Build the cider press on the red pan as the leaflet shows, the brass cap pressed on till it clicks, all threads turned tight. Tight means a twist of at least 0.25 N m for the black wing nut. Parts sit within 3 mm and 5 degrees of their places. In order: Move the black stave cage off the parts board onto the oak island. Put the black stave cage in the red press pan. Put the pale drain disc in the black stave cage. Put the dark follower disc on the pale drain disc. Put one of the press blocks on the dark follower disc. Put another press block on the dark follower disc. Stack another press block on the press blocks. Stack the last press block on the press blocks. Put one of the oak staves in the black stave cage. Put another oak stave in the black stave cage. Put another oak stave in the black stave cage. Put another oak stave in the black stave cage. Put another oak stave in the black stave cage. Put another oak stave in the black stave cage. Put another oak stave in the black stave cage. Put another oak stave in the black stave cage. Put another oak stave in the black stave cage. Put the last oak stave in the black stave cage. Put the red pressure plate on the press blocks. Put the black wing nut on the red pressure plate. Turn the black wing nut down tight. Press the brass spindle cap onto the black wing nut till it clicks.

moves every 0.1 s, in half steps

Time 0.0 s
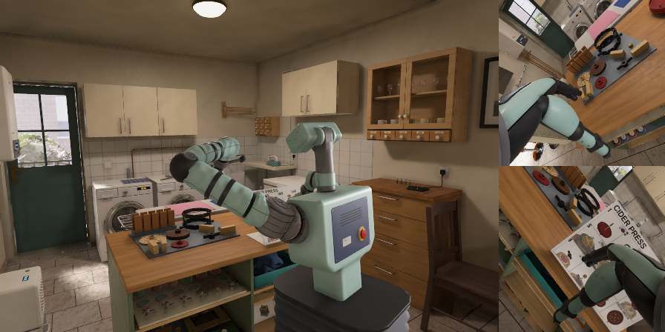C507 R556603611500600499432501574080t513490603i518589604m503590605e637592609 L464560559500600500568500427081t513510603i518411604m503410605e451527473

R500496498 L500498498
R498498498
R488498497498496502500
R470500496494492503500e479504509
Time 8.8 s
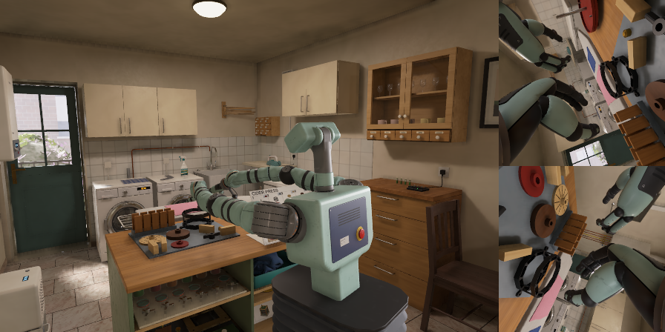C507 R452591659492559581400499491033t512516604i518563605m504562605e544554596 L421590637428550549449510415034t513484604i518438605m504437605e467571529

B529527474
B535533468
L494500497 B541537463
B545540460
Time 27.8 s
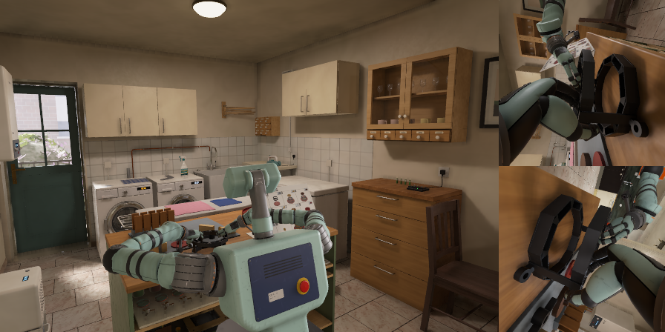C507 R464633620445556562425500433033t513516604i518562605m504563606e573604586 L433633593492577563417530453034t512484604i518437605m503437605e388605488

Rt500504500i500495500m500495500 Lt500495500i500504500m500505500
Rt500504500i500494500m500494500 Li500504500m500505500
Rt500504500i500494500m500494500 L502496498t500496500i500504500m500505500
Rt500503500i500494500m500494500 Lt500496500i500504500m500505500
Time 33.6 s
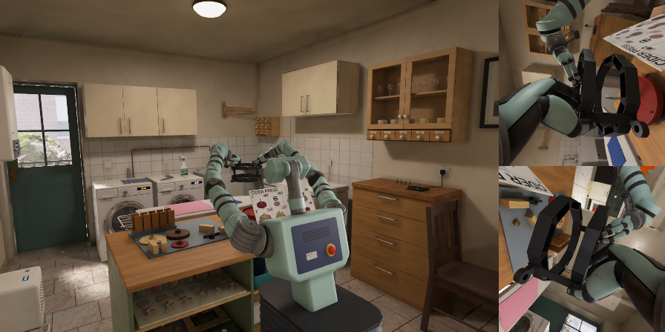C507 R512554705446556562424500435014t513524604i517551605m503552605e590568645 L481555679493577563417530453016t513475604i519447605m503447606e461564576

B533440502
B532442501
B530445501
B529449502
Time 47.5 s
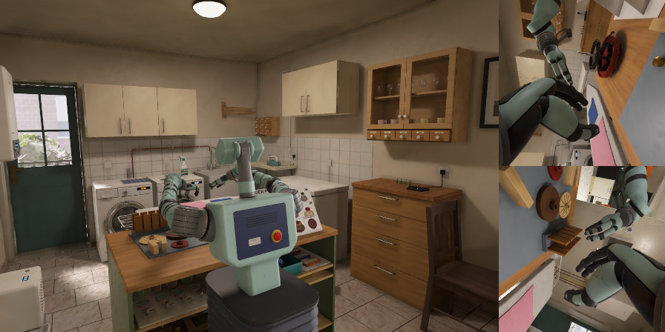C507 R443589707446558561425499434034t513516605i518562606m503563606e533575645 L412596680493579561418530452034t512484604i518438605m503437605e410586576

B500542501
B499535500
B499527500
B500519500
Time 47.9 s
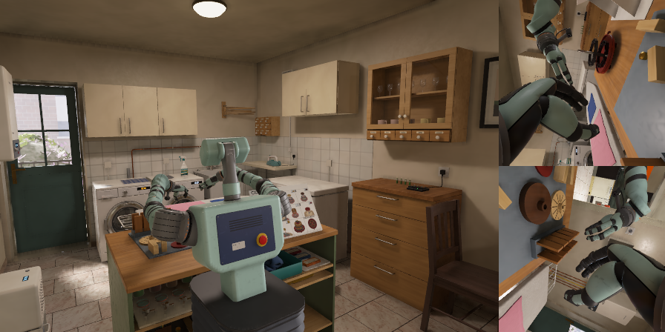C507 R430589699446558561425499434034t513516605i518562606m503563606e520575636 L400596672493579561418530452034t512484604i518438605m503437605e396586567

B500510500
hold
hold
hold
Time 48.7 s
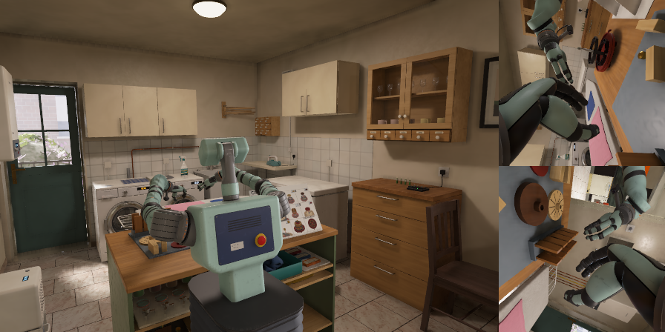C507 R429590698448560560423496437035t513515605i518563606m503564606e517575635 L398597671492580559421531448036t512485604i518436605m503436605e393587565

R483514478480518501500 L480514479490480483500
R479516475475522503500 L477518477488476480500i500498500
R477516473471524502500m500501499 L473520476488474480500
R477518471472522501500 L473520476488474480500
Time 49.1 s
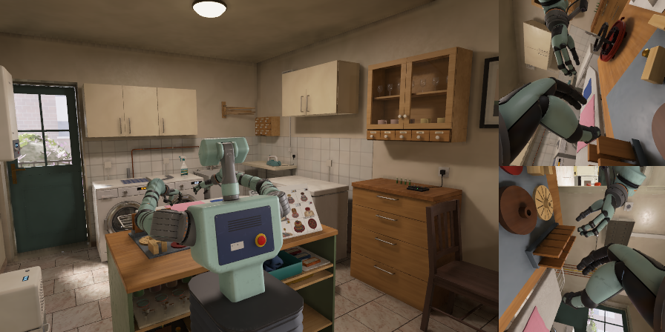C507 R424595693457571555413484453043t512512605i518567606m504568605e519575635 L393602667494586551437536431042t512488604i517434605m503433605e388594561

R477518473472522501500 L473518474489474478500
R477516475474524501500 L475518477487474478500
R477518473474524501500 L475520477487474478500
R479518473471522502500 L473520476488474480500
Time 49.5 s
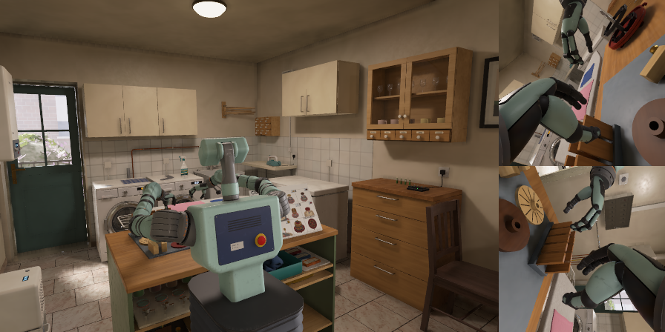C507 R419600687466582546407476474043t512511605i518567606m504568605e517573635 L387607662500591541459538417042t512488604i518434605m503433605e383598557

R479518473471522502500 L473520476488474480500
R479518475474524501500e476486495 L473520476486474480500
R477518475474524501500e475486493 L474520479487474478500
R479518475471522502500e475492493 L475520477489474478500
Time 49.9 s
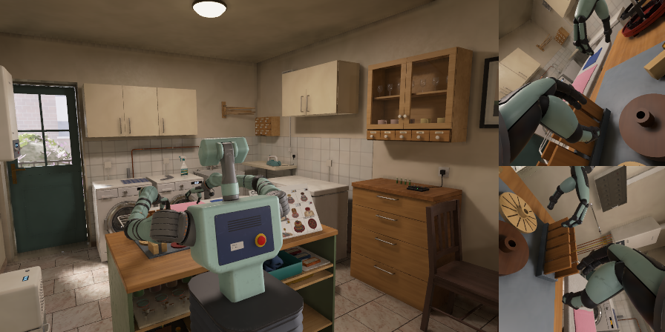C507 R414605682472590533404471497043t512511605i518567606m504568605e513570634 L381613657507594533483534407042t512488604i518434605m503433605e379601553

R479518475471522502500 L473520476488474480500
R479518475474524501500 L472520478486474480500
R479520475474524501500 L472520478486474480500
R479518473472522501500 L475520477488474480500
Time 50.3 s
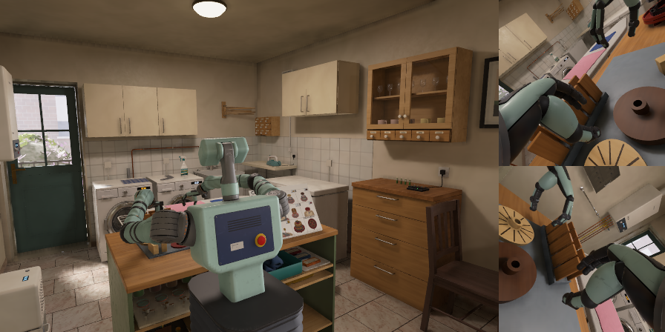C507 R409610677476595518406472520043t512511605i518567606m504568605e508568632 L375618652516595526507525403042t512488604i518434605m503433605e377604549

R481518475472522501500 L475520477488474480500
R479518475473524503500 L473520476487474478500
R481520475473524503500 L473520476487472478500
R481520475472524501500 L475522477488474480500
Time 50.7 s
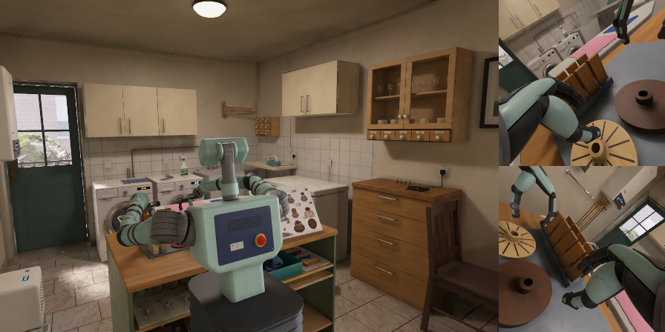C507 R405616672476597501412478542043t512511605i518567606m504568605e503567631 L369623648527594521530513406042t512488604i518434605m503433605e374605546

R481520475472524501500 L474526479488474480500
R481520477474522501500 L476532479488476482500
R481520477474522501500 L484538484492482487500
R483522476473524503500 L491540489495490491500
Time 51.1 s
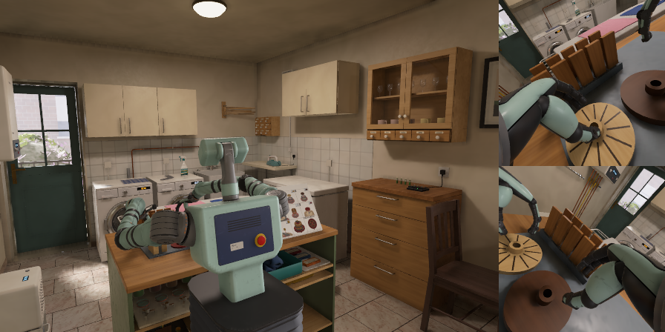C507 R400621667475596485422489561043t512511605i518567606m504568605e496568628 L364632644535591519545501411042t512488604i518434605m503433605e373608544

R483526476473524503500 L497524494496496498500
R485532478476522501500 L500506496498498500500
R488538482482516502500 L502496498
R495540489490510501500e477530491
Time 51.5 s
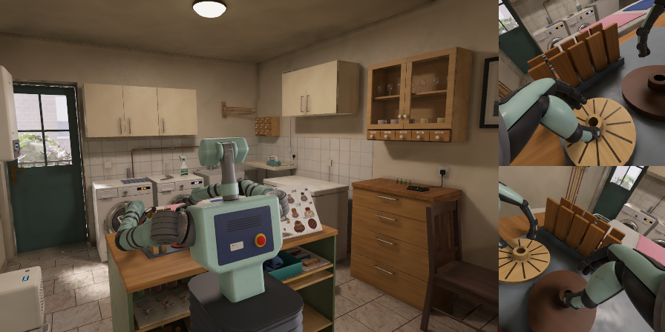C507 R396629662470592473431499573043t512511605i518567606m504568605e491572626 L364634644536591519547500412042t512488604i518434605m503433605e374609543

R501526492496504500500e487520494
Re492510497
R502498496500500500500
R502494498
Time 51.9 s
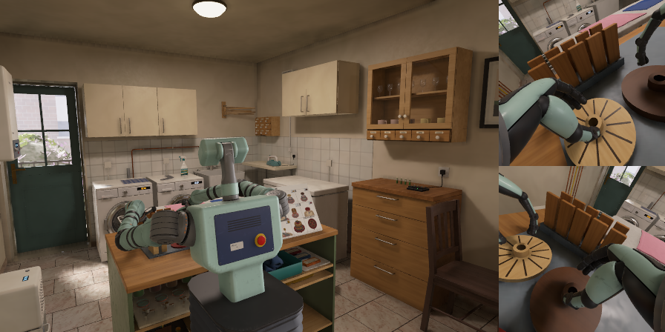C507 R395632662470591472432500574043t512511605i518567606m504568605e490574626 L364634644536591519547500412042t512488604i518434605m503433605e374609543

hold
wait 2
R504496497 L504498499
R506496497 L504498500
hold
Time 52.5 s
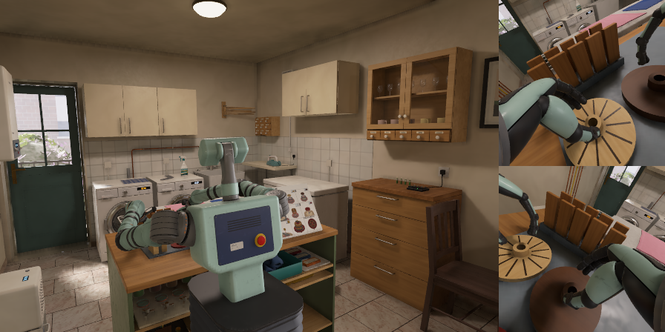C507 R396631662470591472432500574043t512511605i518567606m504568605e490573626 L364634644536591519547500412042t512488604i518434605m503433605e374609544

hold
hold
R504520497 L504518499
R506544497 L506538499
R506544499 L506540499
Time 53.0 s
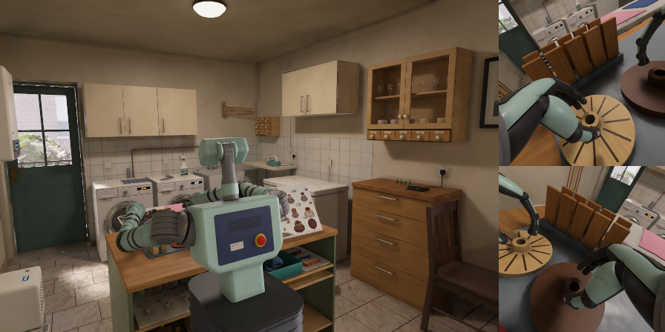C507 R396637662471591472432500573043t512511605i518567606m504568605e490577626 L364639644536591519547500412042t512488604i518434605m503433605e375611543

R504534499 L504532499
R504518497 L502516496
L502502496
hold
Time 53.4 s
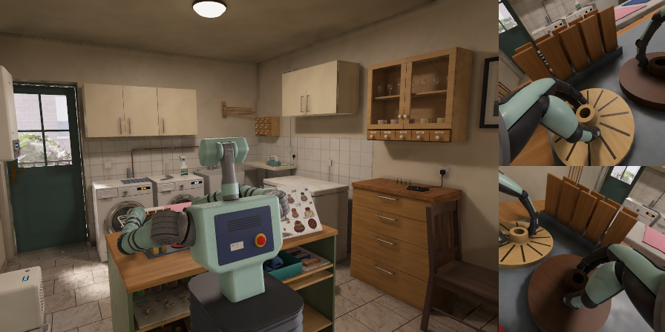C507 R397641662470591473432500573043t512511605i518567606m504568605e489580626 L365643644536591519547500412042t512488604i518434605m503432605e376613543

hold
Rt500503500i500497500m499498501 Lt501497500i500503500m500503500
Rt500509500i500491500m499492501 Lt501491500i500508500m500508500
Rt500511500i500489500m500488501 Lt500488500i500512500m500511500
Rt500505500i500493500m500488500 Li500505500m500511500
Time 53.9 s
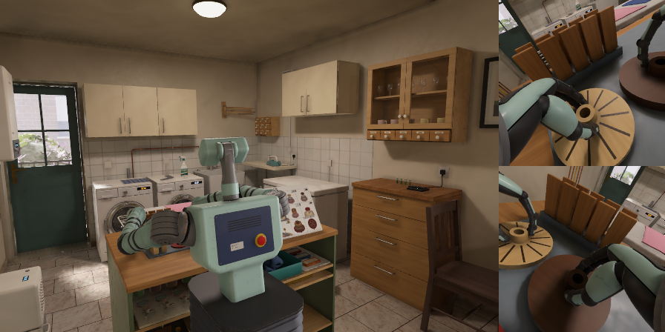C507 R396641662470591473432500574031t513518605i518560606m504564606e489580626 L365643644536591519547500412029t513481604i518440606m504438605e376613543

Rt500499500i500498500m500494500 Lt500497500i500501500m500504501
Rt500504499i500494498m499499499 Lt500501500i500503500m500499501
Rt501513497i499489497m500498499 Lt501492498i500509498m500501499
Rt502521494i499484495m500495498 Lt502484495i500514496m500504498
R504496497t502522493i499483495m500493498 L502494496t502479493i499516495m500506498
R504474497 L502470496
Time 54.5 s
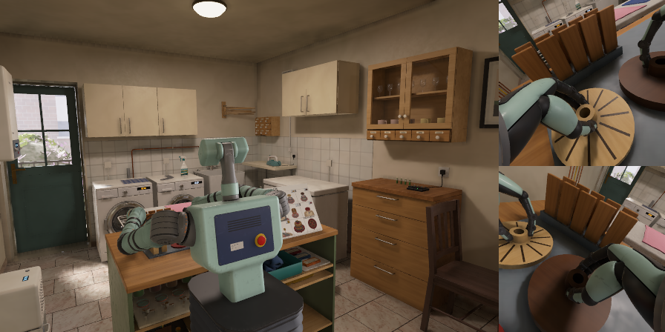C507 R396641662470591473432500573025t512520604i518559606m504559605e489580626 L365643644536591519547500412023t513478604i518442605m504441604e376613543

R505446495t502521494 L502438498i499516495m500506499
R505420491500500502500t503519495i500484496m500495499e508450501 L504408499
R510406487t503521494i500483495 L504392497
R512398483 L503384494
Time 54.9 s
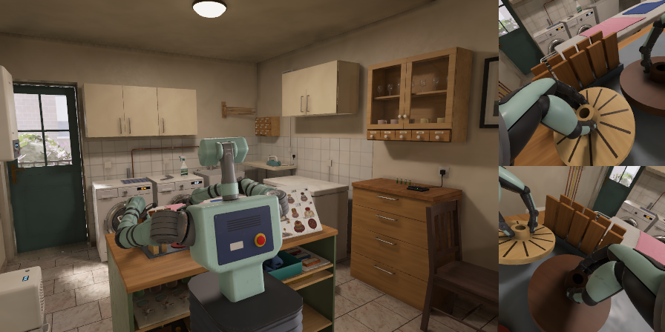C507 R397627661470591473432500574025t512520604i519558606m504558605e493569626 L365626644536591519547500412023t512477604i518443605m504442605e373605544

R512400483m500495498 L502386496
R510400485 L502386498
R510398487 L502386498
R510396485e507452489 L504386499
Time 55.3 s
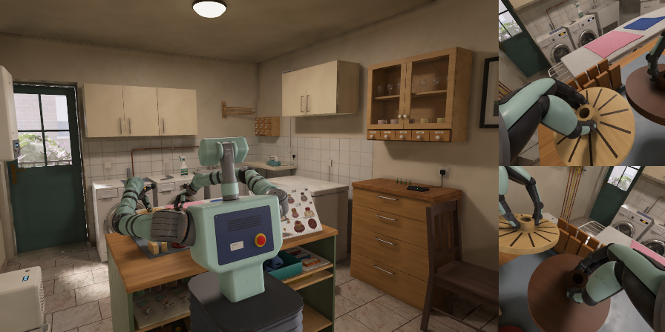C507 R399605659470591473432500574025t512520604i519558606m503558605e497556626 L364601644536591519547500412023t512477604i518443605m504442605e372592548

R510400483e504456484 L504384499
R512400485e502464486 L502386496
R512400485e500466484 L502392496
R510402485 L504410497
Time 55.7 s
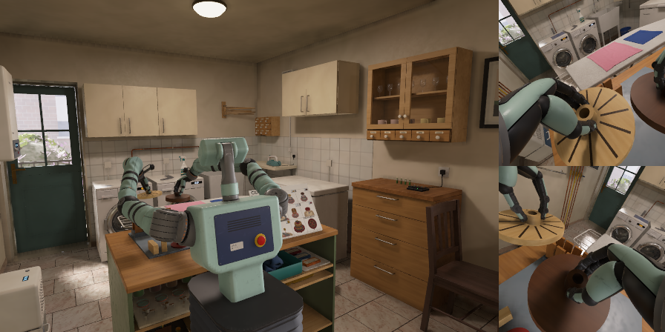C507 R401584656470591472432500574025t512520604i519558606m503558605e499545622 L364577644536591519547499411023t512477604i518443605m504442605e375574553

R510408485 L504434497
R508424487t504521494i498483495 L502462496
R507444491
R505468495
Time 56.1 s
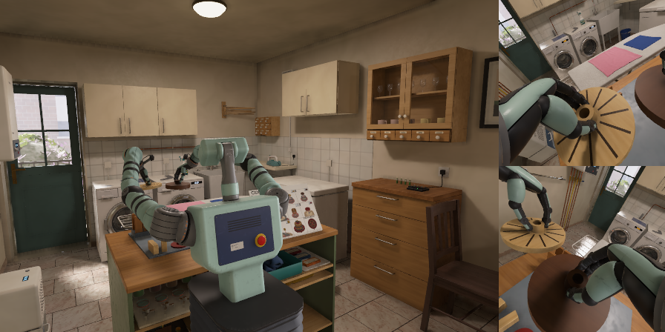C507 R402568654470591472432500574025t512520604i518558606m503558605e499540619 L365568644536591519547500411023t512477604i518443605m504442605e378567555

hold
hold
L504496497
hold
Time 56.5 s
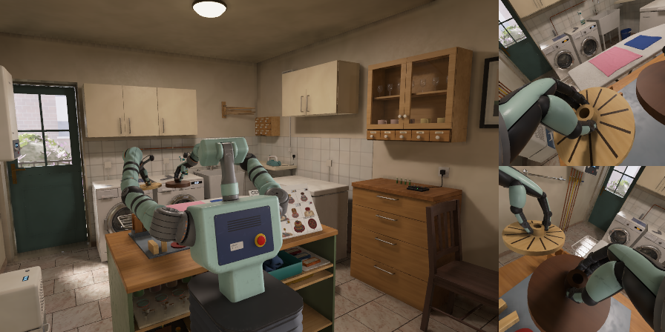C507 R402567654470591472432500574025t512520604i518558606m503558605e499540619 L364568645536591519547500412023t512477604i518443605m504442605e378567555

Le499488496
Le492478485
Le492472485
Le496472487
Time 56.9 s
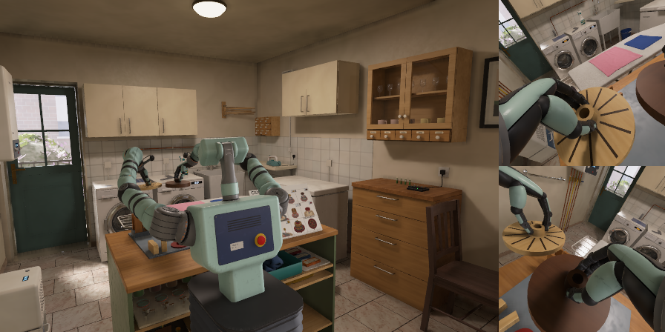C507 R402567654470591472432500574025t512520604i518558606m503558605e499539619 L365569645536591519547500412023t512477604i518443605m504442605e376563552

Le498470488
Le501472492
Lt503481494m500507498e503474490
Le505476493
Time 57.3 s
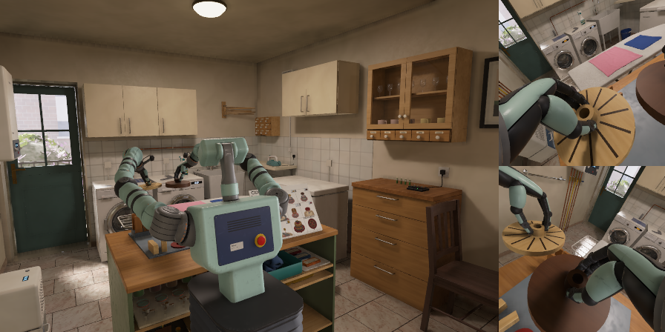C507 R402567654470591472432500574025t512520604i518558606m503558605e499540619 L364569644536591519547500412022t513478604i518443605m503442605e375557548

hold
hold
hold
B500500499
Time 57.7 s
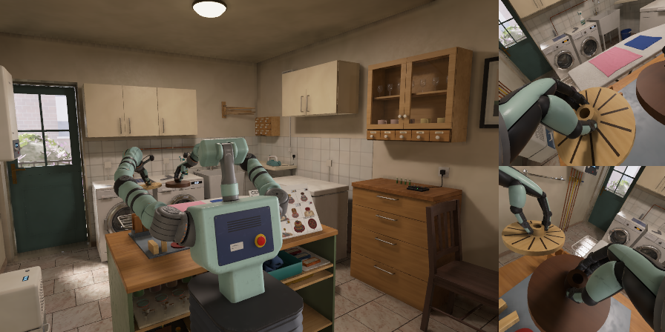C507 R402567654470591472432500574025t512520604i518558606m503558605e499540619 L364568644536591519547500412022t513478604i518443605m503442605e375555547

B498494493
B495483481
L514494500 B492472468
B488462456
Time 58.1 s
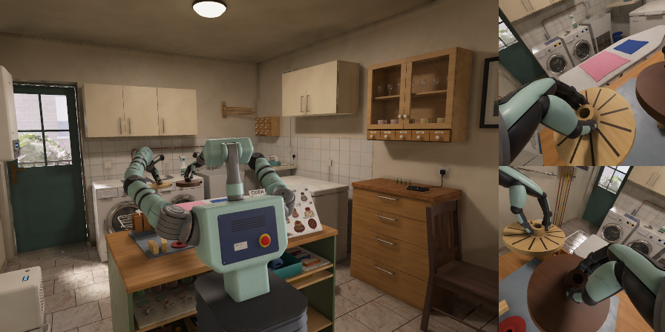C507 R420567662468591475438500578025t512520604i518558606m503558605e512540620 L382569655538591516540500408022t513478604i518443605m503442605e384555556

B485453445
B483446438
B481442433
B480441431
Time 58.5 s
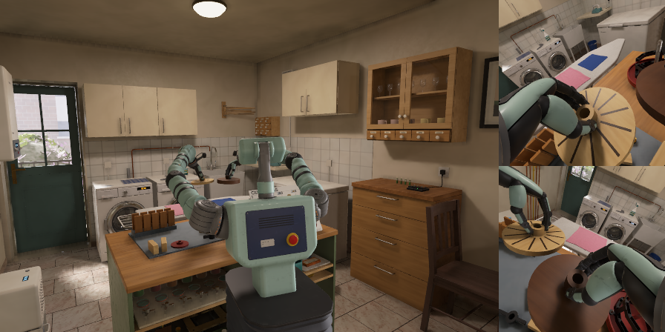C507 R477567678463591481454500589025t512520604i518558606m503558605e555540618 L439569679540591508521500402022t513478604i518443605m503442605e417555579

R499494492 B480442432
Rt504522493i498483494m501496499 B481445436
B484450442
B487457451
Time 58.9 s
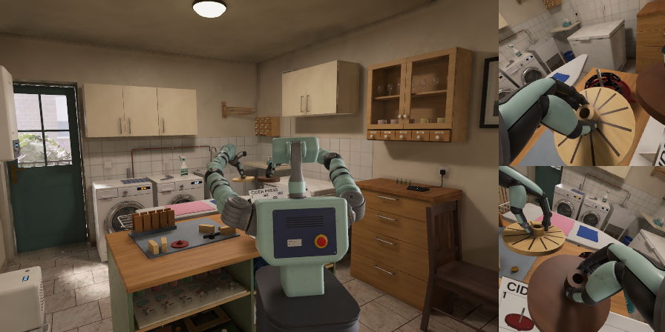C507 R533566681460591489472500596025t513520604i516558606m504558605e599540608 L496568689540592501503500400022t513478604i518443605m503442605e457555596

B490467462
B493478475
B497490488
B503496492
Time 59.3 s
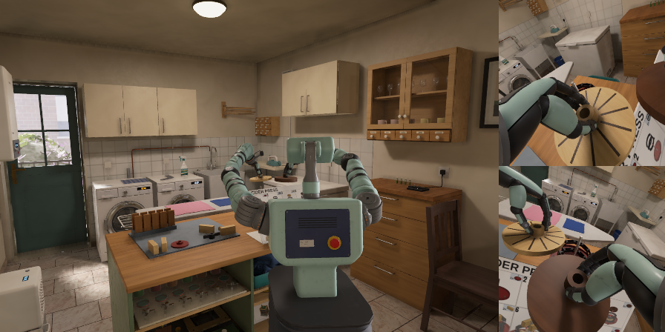C507 R552566679460591491478500598025t514520604i516558606m504558605e616540601 L515568690540592498496500400022t513478604i518443605m503442605e474555601

B513493485
Rt501522493 B523486473
B532480460
B539474450
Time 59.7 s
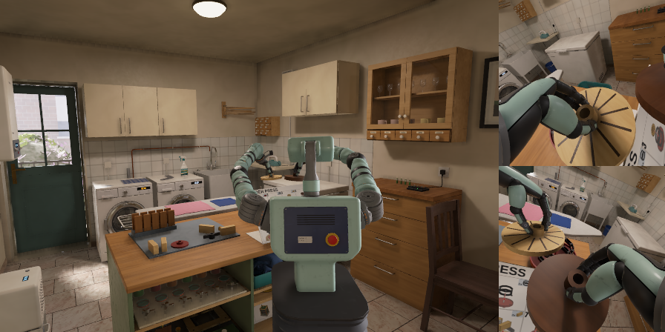C507 R574567691460591495488500599025t513520604i516558606m504558605e629541605 L538569705541591494486500401022t513478604i518443605m503442605e489555617

B545469442
Lt501480493 B549466436
B551464433
B551464433
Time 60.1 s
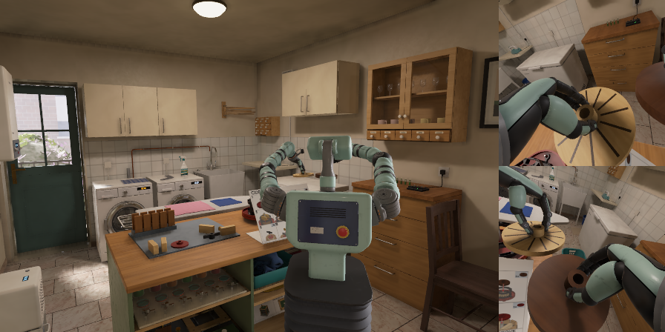C507 R624567706459591503508500600025t512520604i516558606m504558605e661540610 L592569727538591486467500406022t513478604i518443605m503442605e523555649

B549466436
B545469442
B539473449
B532479459
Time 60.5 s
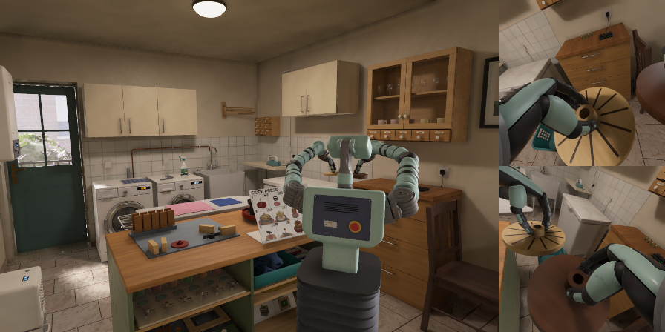C507 R670567710460591510525500597025t512520604i516558606m504558605e690540609 L642569736535592480451499413022t513478604i518443605m503442605e561555672

B523485471
B513492484
hold
hold
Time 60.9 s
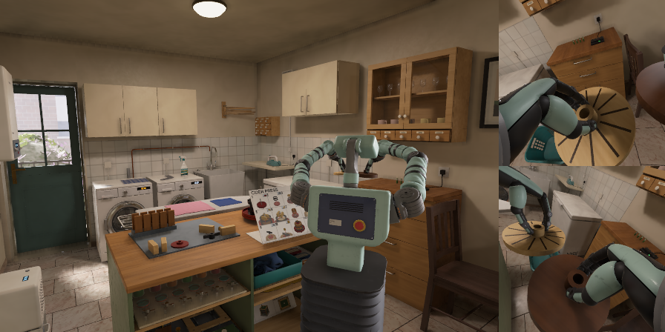C507 R680567709461591512529500596025t512520604i516558606m504558605e699539607 L654568736534591479448500415022t513478604i518443605m503442605e574555679

hold
hold
hold
hold
